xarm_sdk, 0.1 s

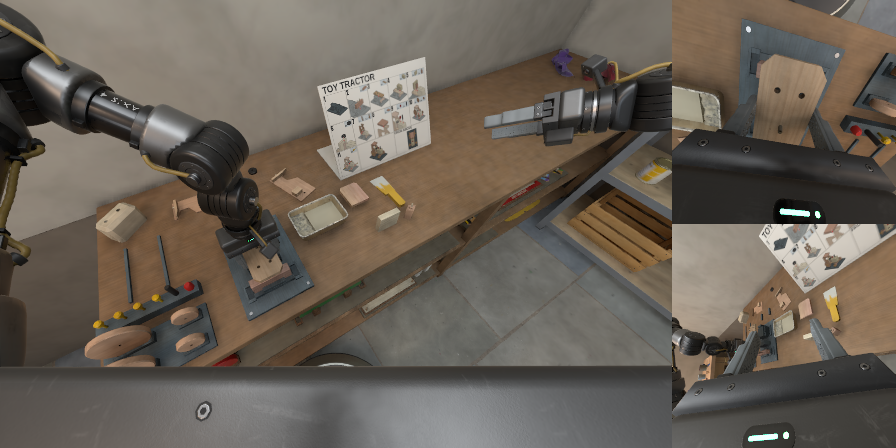R 556 -317 1123, 43 75 -51, 43 -66 -61, 70. L 395 177 894, 0 1 -100, -51 86 1, 68. Base. Head 0 55. Camera 122 -1 1412, 57 0 -82, 0 -100 0
right.set_servo_cartesian([556.5, -317.1, 1122.5, -129.6, -37.5, -3.1])
right.set_gripper_position(539)
left.set_servo_cartesian([394.8, 177.1, 894.5, 179.6, 0.2, -149.2])
left.set_gripper_position(529)
base.move(0.0, 0.0, 0.0)
head.move(-0.1, 55.0)

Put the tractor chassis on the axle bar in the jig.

right.set_servo_cartesian([556.9, -316.8, 1122.4, -129.6, -37.5, -3.0])
left.set_servo_cartesian([393.9, 177.9, 882.4, 179.6, 0.3, -149.8])
left.set_gripper_position(440)
